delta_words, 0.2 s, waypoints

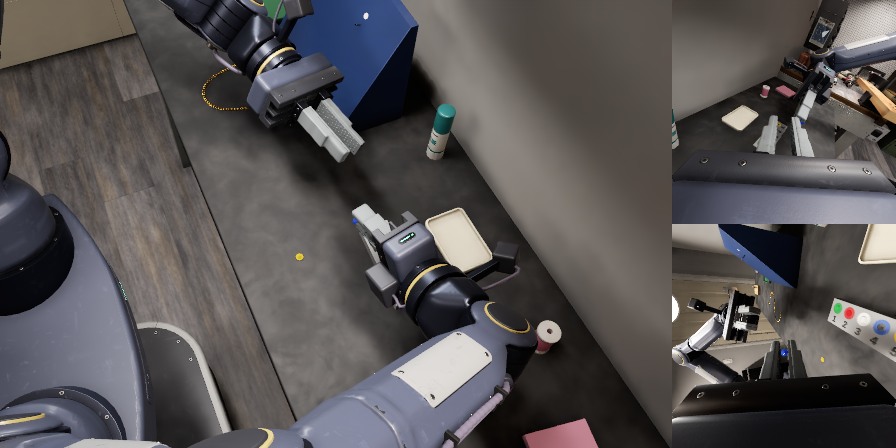R 57 608 369, -45 36 82, 30 92 -25, 9. L 33 580 456, 65 20 -74, -68 -28 -68, 17. Camera 721, 3 86 51, 100 -4 0

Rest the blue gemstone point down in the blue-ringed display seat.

R right 12 up 11 away 12 tipaway 4 cw 5 tipleft 10 close 1 L left 4 up 6 away 1 tipnear 7 ccw 2 tipright 3
